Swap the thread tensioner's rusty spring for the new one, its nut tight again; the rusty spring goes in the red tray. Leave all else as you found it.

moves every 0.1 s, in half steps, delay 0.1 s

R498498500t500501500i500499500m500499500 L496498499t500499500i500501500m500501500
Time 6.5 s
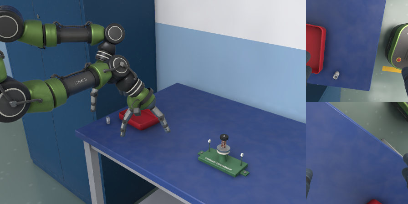C526 R488653495506600505400506506126t500425646i512574647m488574647e407590430 L454642532509600499433506426126t500575645i512426647m488426647e381567518

R498498500502502500500t500509500i500491500m500491500 Lt500491500i500509500m500509500
R496498499508508503500t500512500i500488500m500488500 L496498497500500498500t500488500i500512500m500512500
R496496499513514506500t500511500i500489500m500489500 L496498497499498496500t500489500i500511500m500511500
R496496499521522509500t500510499i500490499m500490499 L495498495t500489500i500511500m500511500
R496494501525528509500t500511500i500489500m500489500 L495500495499498496500t500489500i500511500m500511500
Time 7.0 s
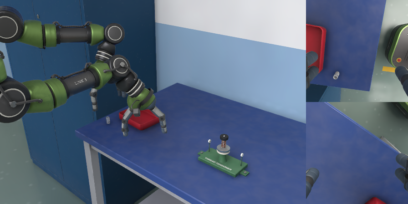C526 R487653495505600508401504509109t500436646i512562647m488562647e407590430 L454642532510600499433506426110t500564646i512437647m488437647e380567518

R494494501529532510500t500511500i500489500m500489500 L495500495499498496500t500489500i500511500m500511500
R494494501531534512500t500512500i500488500m500488500 L495500495497498494500t500489500i500511500m500511500
R494494501533534512500t500511500i500489500m500489500 L493498493497496494500t500489500i500511500m500511500
R494494501533534512500t500511500i500489500m500489500 L493498493497496492500t500489500i500511500m500511500
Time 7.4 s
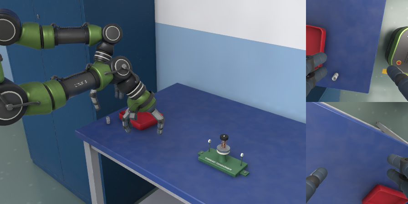C526 R487652495502597523404495526083t500449646i512549647m488549647e406591428 L454642531512599498434507425084t500551646i512450647m488450647e378569517

R494494501533534512500t500511500i500488500m500488500 L491500491497496492500t500489500i500511500m500511500
R494496501531534512500t500512500i500488500m500488500 L491500493497496490500t500489500i500512500m500512500
R494494503530536514500t500501500i500499500m500499500 L491500491495496489500t500488500i500512500m500512500
R494494503528536514500t500511498i500492499m500492499 L491500491495494489500t500488500i500512500m500512500
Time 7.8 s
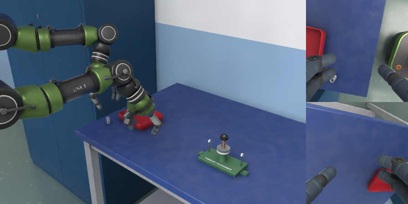C526 R486651496501591541411482542056t500463646i512536647m488536647e404592425 L453642530517598497436509424058t500538646i512463647m488463647e374573517

R492496503528536516500t500505500i500495500m500495500 L491500491495494489500t500490498i500507499m500507499
R494496503528536516500t500511498i500491499m500491499 L491500491495494489500t500496500i500504500m500504500
R494496501528538516500t500522493i500482495m500482495 L491500491493494489500t500491497i500507498m500507498
R494494501526538516500t500499500i500500501m500500501 L491500491493494489500t500483494i500514496m500514496
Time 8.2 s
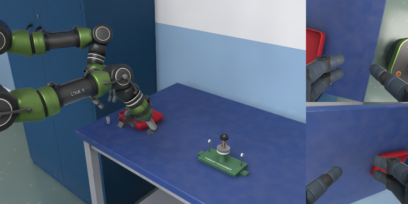C526 R485651497503584555424467556041t500471645i512529647m488529647e402592422 L452643529523597495439510421036t500526645i512473647m488473647e369576515

R492494503526538514500t500493502i500504501m500504501 L491502489496492487500t500501500i500501500m500501500
R492494503526538516500 L491502489496492487500i500496501m500496501
R492496503526538516500 L491502489495492489500i500493502m500493502
R492496503524538517500i500502500m500502500 L491500491495494489500
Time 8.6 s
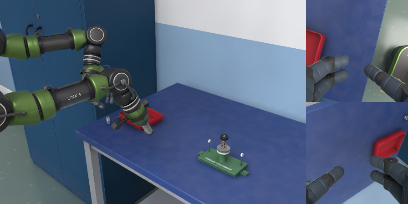C526 R485650498510575566441452564039t500471645i512527646m488527646e400593420 L452643527530595493443512419026t500521644i512479646m488479646e364580514

R494496503522538517500 L491500491495494489500t500502501
R493494505522538517500 L491500489495494489500
R493494505522538517500 L491502489495492489500
R491494505524540517500 L491500489493492489500
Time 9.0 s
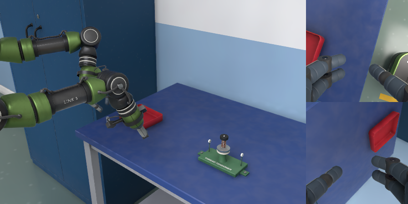C526 R484649499518567572461438568042t500470645i512529646m488529646e398593419 L451643525536593492447513416034t500526645i512475646m488475646e360582513

R491496505524540517500 L491502491493492489500
R489496505522540519500 L491500491495492489500
R491494505520538519500 L491502491495492489500
R491494505519538521500 L491500489495492489500
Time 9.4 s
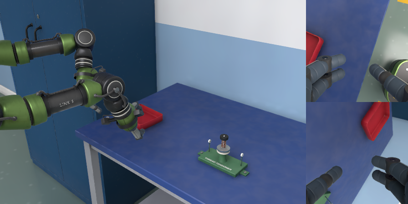C526 R483649500529559575483426565042t500470645i512529646m488529646e395593417 L450643524542590491452513413034t500526646i512475646m488475646e355585512

R491494505519540521500 L491502489495492489500
R491494505517540520500 L491500489495492489500
R491494505517540520500 L491500491495492489500
R491494505517540520500 L491500489493492489500
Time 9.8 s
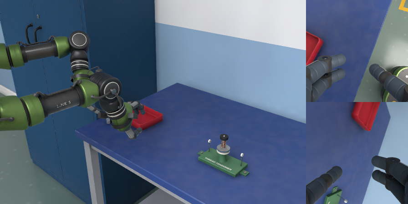C526 R482648501539555573507419558042t500470645i512529646m488529646e394593416 L449644522547588491457514411034t500526646i512475646m488475646e350587510

R493494507517540522500 L491502489495492489500
R493494507517540522500 L491502489495492489500
R493494507515540522500 L491502491495492489500
R491494507513540524500 L491502491495492491500
